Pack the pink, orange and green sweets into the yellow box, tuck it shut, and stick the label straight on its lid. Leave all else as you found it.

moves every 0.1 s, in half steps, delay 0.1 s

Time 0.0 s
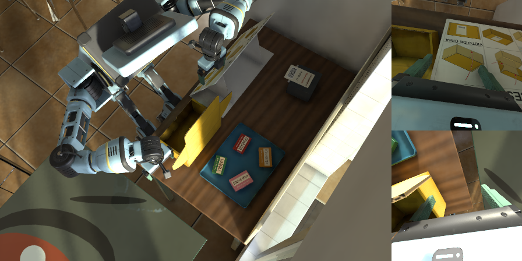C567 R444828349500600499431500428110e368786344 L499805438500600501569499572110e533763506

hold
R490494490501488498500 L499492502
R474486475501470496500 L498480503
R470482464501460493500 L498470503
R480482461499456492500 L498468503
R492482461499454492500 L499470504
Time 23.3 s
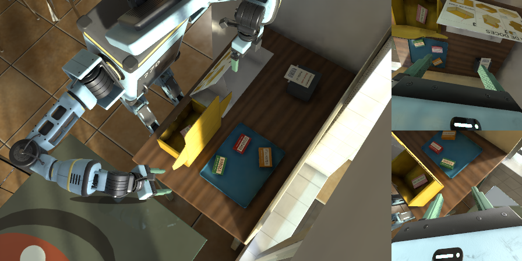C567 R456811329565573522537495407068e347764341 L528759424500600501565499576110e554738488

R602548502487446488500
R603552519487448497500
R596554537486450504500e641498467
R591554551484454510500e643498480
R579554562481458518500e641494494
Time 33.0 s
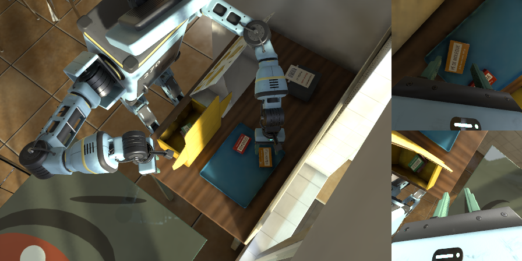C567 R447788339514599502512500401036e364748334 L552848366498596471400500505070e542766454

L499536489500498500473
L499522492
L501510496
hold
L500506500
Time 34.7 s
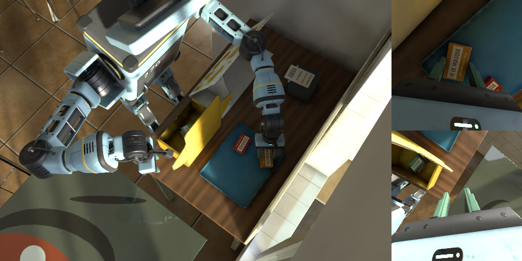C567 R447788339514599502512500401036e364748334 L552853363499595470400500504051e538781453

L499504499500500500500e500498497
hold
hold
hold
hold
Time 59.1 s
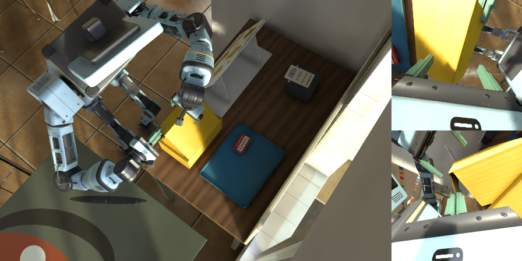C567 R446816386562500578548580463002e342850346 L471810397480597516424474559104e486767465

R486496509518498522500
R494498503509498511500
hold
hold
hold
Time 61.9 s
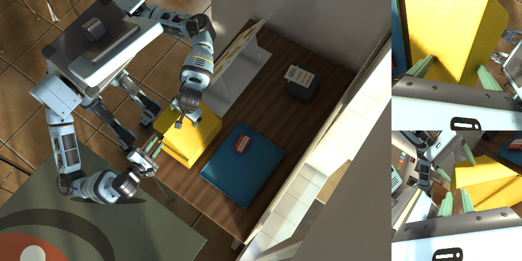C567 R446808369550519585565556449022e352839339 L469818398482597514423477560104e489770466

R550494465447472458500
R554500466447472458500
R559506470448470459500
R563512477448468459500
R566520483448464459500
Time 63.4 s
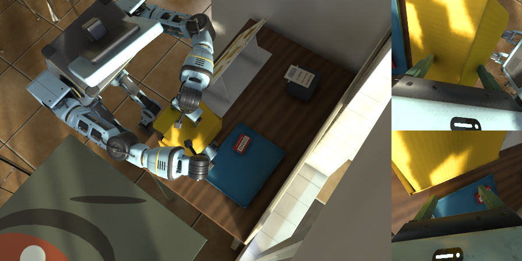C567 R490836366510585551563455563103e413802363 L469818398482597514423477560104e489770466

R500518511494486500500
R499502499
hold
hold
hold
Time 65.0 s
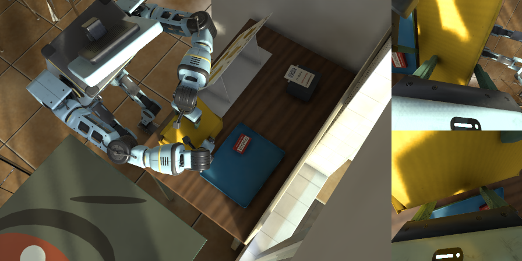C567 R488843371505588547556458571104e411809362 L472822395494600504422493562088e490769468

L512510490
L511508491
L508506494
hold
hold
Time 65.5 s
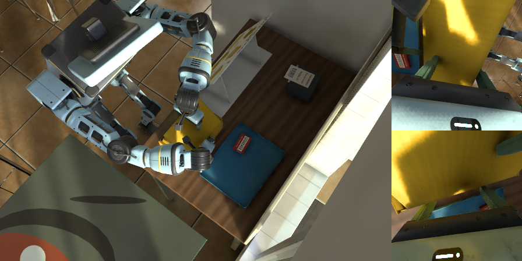C567 R488843371505588547556458571104e411809362 L474823394496600504422494562082e490770467

L506508497494500494497
L508514494490502488500
L504518496485502483500
L500520500484500479503
L499522501484498479500
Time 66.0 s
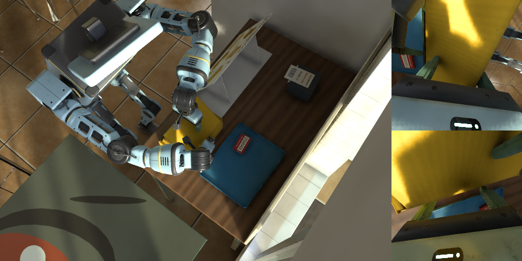C567 R488843371505588548556458571104e411809362 L474826393504600496423506563080e491770469

L497520503485500483500
L499516501490500488500
L499512501497500494503
L494500506517500519500
L489488509532500542512
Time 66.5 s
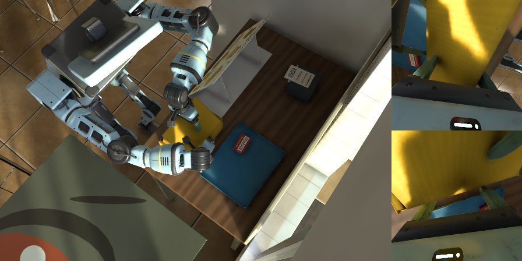C567 R488843371505588547556458571104e411809362 L474829394515598489424518562088e492768473

L485494513528500537500e494518478
L486506512513500518510
L488516510509502508500
R500498500 L492520506
L494522503506500506500
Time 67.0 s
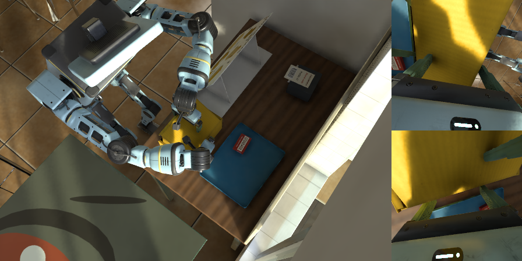C567 R487843371505588548556458571104e411809361 L471828396495600504423494563110e491771469

L497522503
L496508504
L490490507
L467486526
L445490544
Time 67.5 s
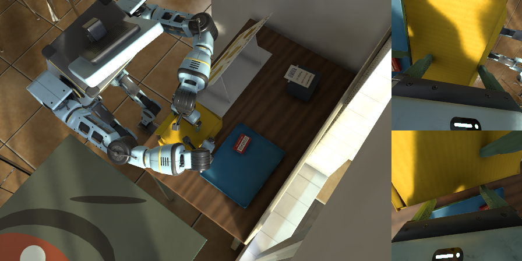C567 R488843371505588548556458571104e411809361 L469829397494600506422492563110e491772469

L445502544
L461512532
L478526518
L490534507
L496526504
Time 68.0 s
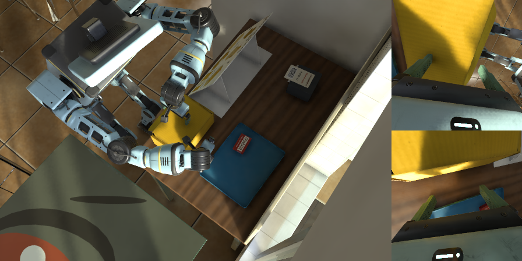C567 R488843371505588548556458571104e411809361 L459831406494600505423492563110e493770473

hold
hold
R506458494 L497486503
R505420491501504501460 L500462503503500503494e494478506
R486416495512522508460 L510440498
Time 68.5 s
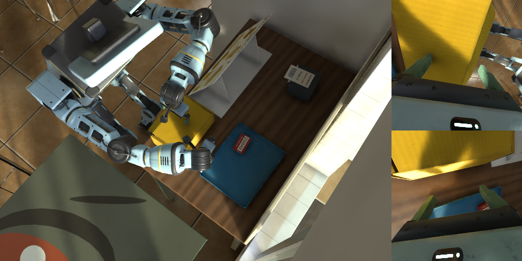C567 R488837370505588548557458571101e412807362 L459830406494600505423492563110e493771474

R459440497522542515460 L522432494
R442454494529554519460e430544425 L529430489
R435460496532558522467e416542423 L534428488
R429464502535556525500 L537426491
R428468506539554529500 L535426492
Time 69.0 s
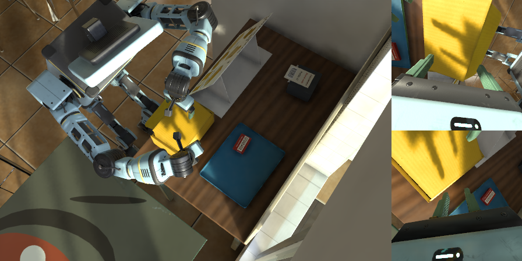C567 R475822369516577562586458530032e399810349 L466811404493600506422491562104e491763475

R428474503540552530500 L535428492
R428480503540550533500 L534434491500502500500
R425484506542546534500 L520460494
R425488509545542534500 L507486498500500500500
R427496510546540536500
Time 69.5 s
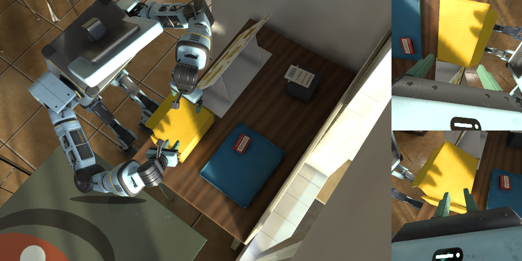C567 R456816371529558576596484475032e377823338 L473796402493600506423491563104e487758474

R427502510548538537500
R428506515551536537500
R430512519551534537500
R434518523552532538500
R440522526553530537500
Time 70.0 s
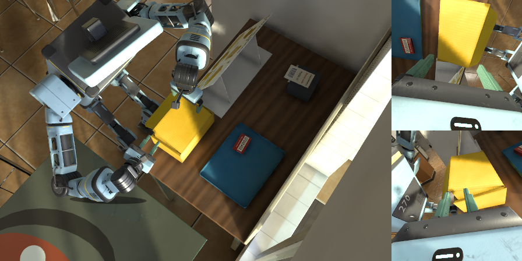C567 R437817375543533584578533447032e349835337 L473796402493600506423491563104e487758473

R446528531555526535500
R453532538556524534500
R467534546557524532500
R480532550554522527500
R490520531534512516500
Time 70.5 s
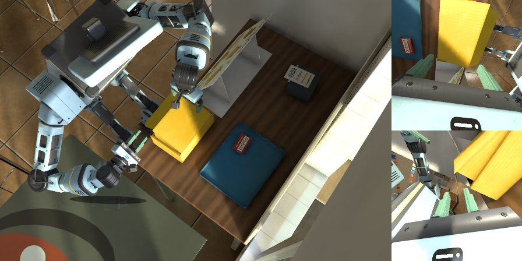C567 R425826385557505582548579462032e320842345 L473796402493600506423491563104e487758473

R496506510
R500500500501500501500
hold
hold
R513504510494498492496
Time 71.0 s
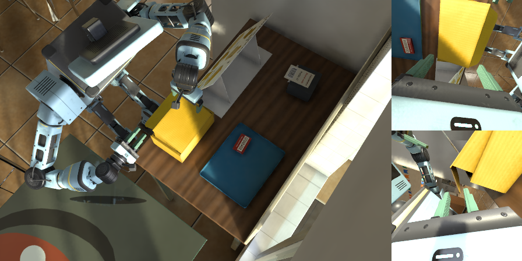C567 R424827388560499580542585469032e315844348 L473796402493600506423491563104e487758473

R526506522490498488500
R530504529493500490500
R526502533
R519500529e523504497
R513500518
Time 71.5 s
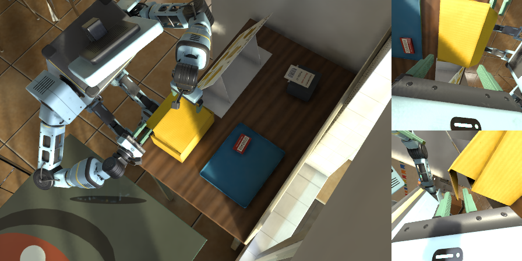C567 R430828395560499580548580465028e322848349 L473796402493600506423491563104e487758473

R506500508
hold
R500500500
R500500500500500500471
hold
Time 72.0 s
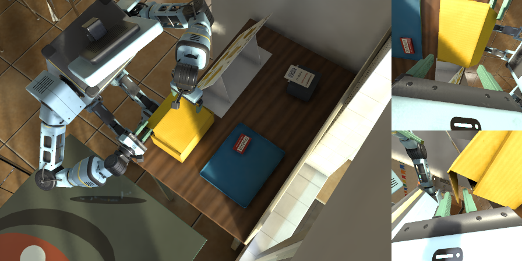C567 R431828396560499580548580465027e324848348 L473796402493600506423491563104e487758473

hold
hold
R501498499501500501500
R503484497506500508500
R507466496512500517500
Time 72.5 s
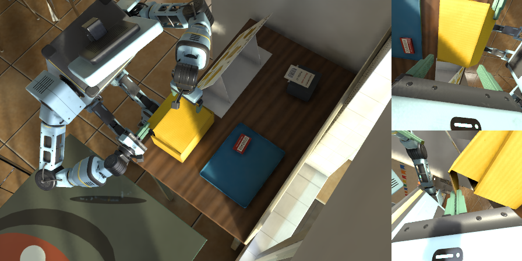C567 R431827396559499580547581466002e324848348 L473796402493600506423491563104e487758473

R512454490516500524500
R519448485519500526500
R528446479519500526500
R535444475519500526500
R539446471521502528500
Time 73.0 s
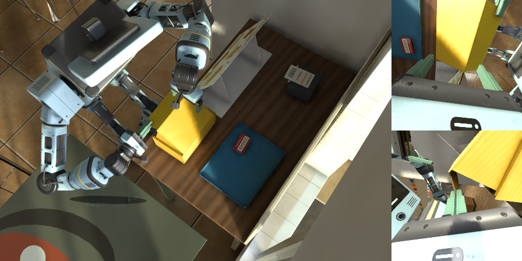C567 R436814393559500581527594480002e330842342 L473796402493600506423491563104e487758473

R540450469521502528500
R540458469518502522500e541470481
R537466472513502518500
R529478478510502512500
R521490484506502506500
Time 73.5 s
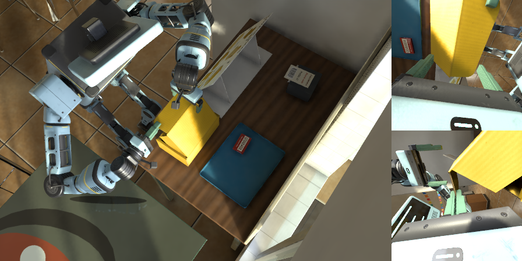C567 R447802385559500581506600496002e342834336 L473796402493600506423491563104e487758473

R504510496496502493500
R490526507485500481500 L499504499501500501500
R481538515481500476500 L496520493504498504500
R479542516481500476500 L493536487507498510500
R482540513482500478500 L490542485509498511500e498520479
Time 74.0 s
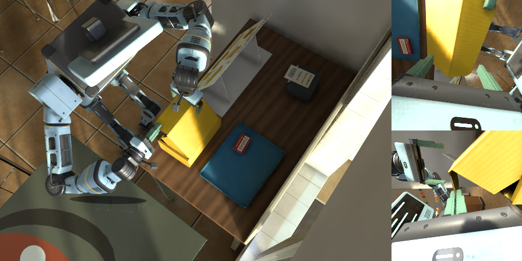C567 R445807386560499580519597487002e342837338 L473799401491599508422488562104e487759472

R485536510485500481500 L490542485509496511500
R489526509490500488500 L488542486509496511500
R493518504494500492500 L490542488509498511500
L496524493
hold
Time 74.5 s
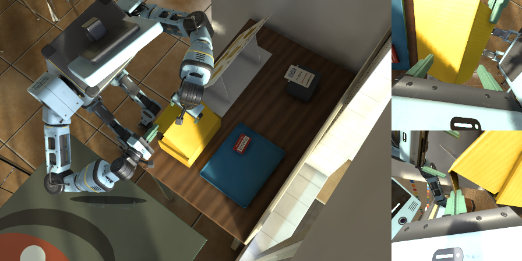C567 R442814388560499580532592477002e337843341 L470810398480597516423475559104e487766466

L500500500
hold
L500504500
L497518500
L494534500497500497500
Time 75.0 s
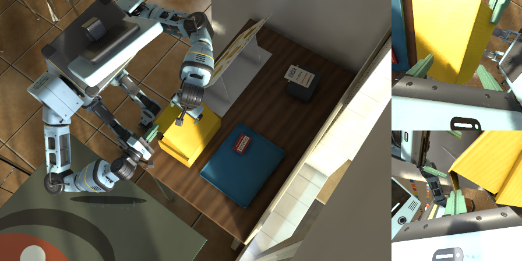C567 R442814388560499580532592477002e337843342 L470811398480597515423475559104e487767465

L493538502
L494532503
L499520501
R500502500500500500520 L500510500
hold
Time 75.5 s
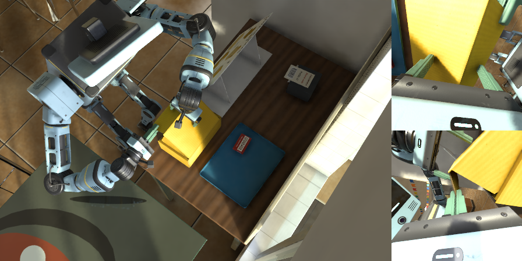C567 R442815388560499580532592477002e337843342 L468818398481597514423477559104e489770467

R500500500
hold
R496500496500500500540
R482500472496498499540
R469500448489496495540e473482491
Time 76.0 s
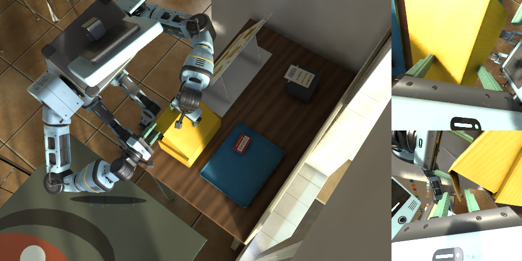C567 R441815387559499580532592477043e337843342 L468819398481597514423477559104e489770467

R477500448470488482540e497478486 L500500500
R495500459450482469539e534480485
R509502464441478463500e552478483
R515506464440476462500
R517508464442474462500
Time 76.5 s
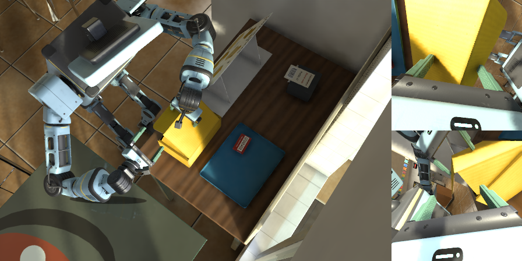C567 R439815375550519585556567452103e340838338 L468819398481597514423477559104e489770467

R523512464447470463500
R530516462447466463500
R539520462447464463500
R546524461449460463500
R550528462452458463500
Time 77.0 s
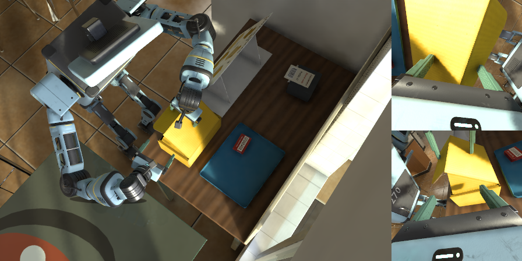C567 R447819364535546581587515454103e359832336 L468819398482597514423477559104e489770467

R557532463454456464500e579456509
R566536466454452464500e582452515
R573540470457450464500e590450524
R577544474460450467500
R579542484464448468500
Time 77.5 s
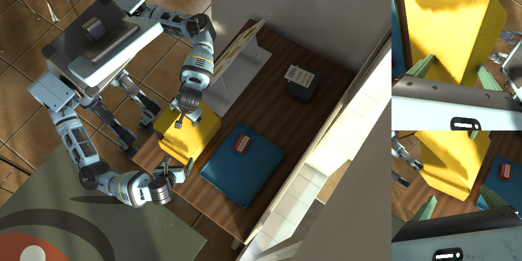C567 R464828355520568570596473499103e382820340 L468819398482597514423477559104e489770467

R579544492467448471500
R574540509468450473500
R570534525471450475500
R561528546472448477500
R549520577475448477500
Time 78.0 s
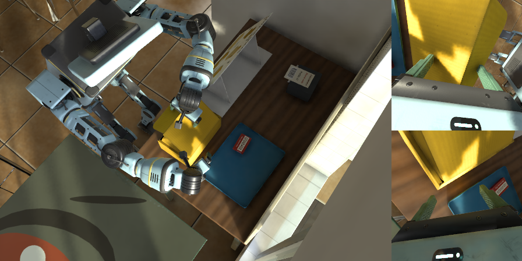C567 R483838357507583556574458553103e407804356 L468819398481597514423477559104e489770467

R532514577483458483500
R515506545491480492500
hold
hold
hold
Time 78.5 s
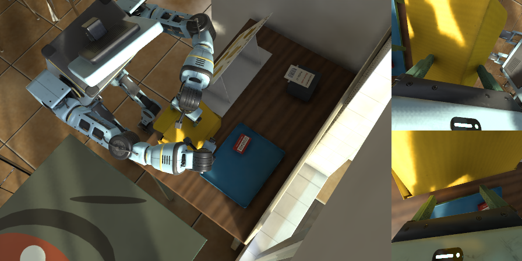C567 R488841369503588547555459573103e413804364 L468819398482597514423477559104e489770467

R496510510501498499500
R492516520 L500500500499500499496
R489516517 L501504499498500496500
R490508513 L501508499497500494496
L503512497496500493500
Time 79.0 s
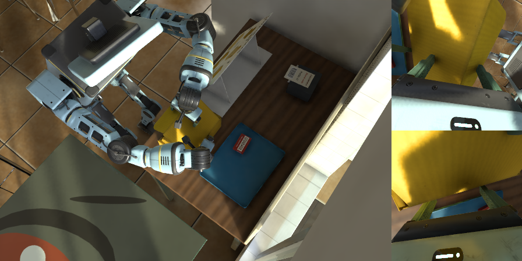C567 R487843372504588548554458573103e411809362 L469819398483598513422479559098e489770467

R497502503 L508512494494498492496
L510510493493498493500
L508510494494500494495
L508510494496500493500
L510510493497500494495
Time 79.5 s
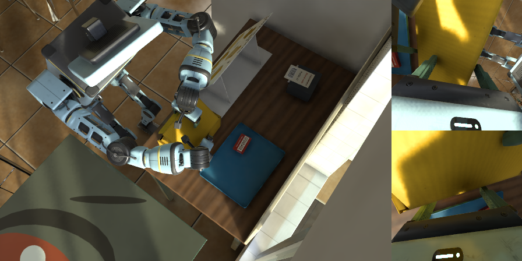C567 R486844373504588548554458573103e410811361 L470822397489599508421486560090e490770468

L511508491
L511508491499500499496
L510508493
L510506493
L507504496500500500500
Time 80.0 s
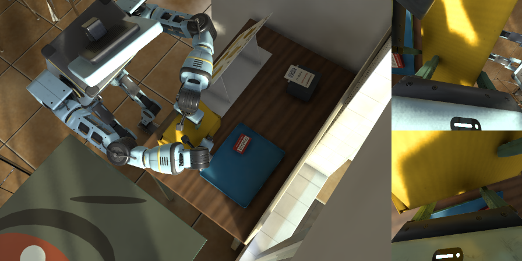C567 R486844373504588548554458573103e410811361 L473824395491599507421488560082e490771467

hold
hold
L503508497496500493500
L501514499490500488500
L500520500485500483500e506486520
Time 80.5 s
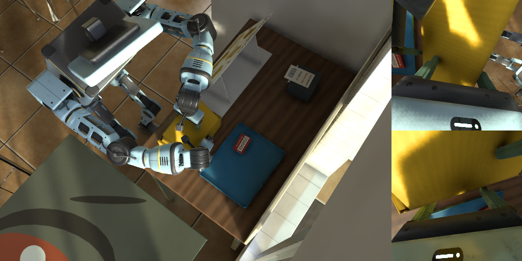C567 R486844373504588548554458573103e410811361 L473824395493600506421491560083e490771467

L499522501485500481500
L499522501484498479500
L500522500485498481500
L500516500490500485500
L501510499491500489500
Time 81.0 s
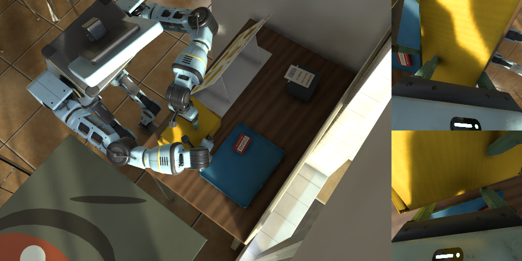C567 R487844373504588548554458573103e410811361 L471829396509599493421511560083e491768472

L504506498
hold
hold
L497494503515500517500
L492486506526500533505
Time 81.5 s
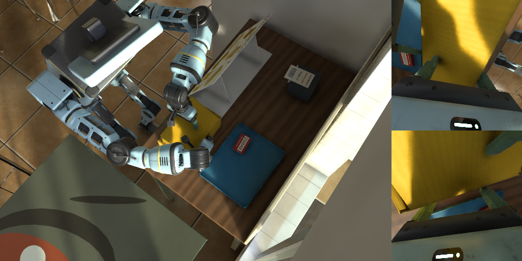C567 R486844373504588548554458573103e410811361 L471830396511599492421514560083e492767473

L488496510522500529500
L486508512510500515512
L488516510506500508500
L493518504504500507509
L497518503
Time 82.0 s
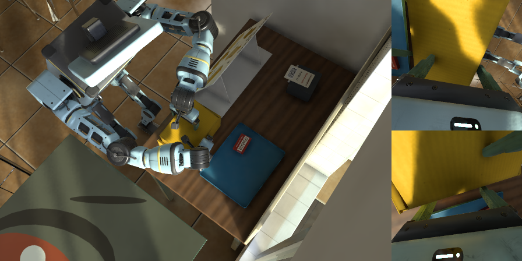C567 R486844373504588548554458573103e410811361 L469830398494600504420493560107e492771470

L499516501
L497502503
L490488507
L465484525
L445490541
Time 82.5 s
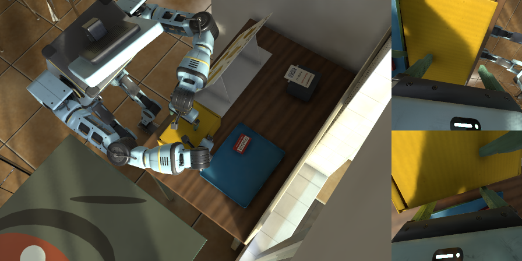C567 R486844373503588548554458573103e410811361 L467830399493600505420491560110e492772470

L447500541e502482516
L461510529
L479524516
L492532509
L497524503
